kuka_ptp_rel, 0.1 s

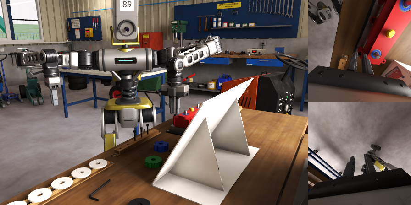R joints 110 82 -101 126 -83 95 -73, 330 -330 132, 1 0 -100, -89 -45 -1, 28. L joints 112 48 -117 108 -79 76 23, 426 213 90, 0 -1 -100, 53 85 0, 15. Torso joints 380. Base. Camera 1502 28 412, -96 8 -25, 9 100 -2

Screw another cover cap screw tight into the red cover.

R: PTP_REL {A1 -0.01, A2 0.01, A3 -0.01, A4 -0.04, A5 0.00, A6 -0.01, A7 -0.05}
L: PTP_REL {A1 0.60, A2 -2.43, A3 1.36, A4 -2.15, A5 1.79, A6 1.28, A7 1.53}
L: GRIP(23.7)
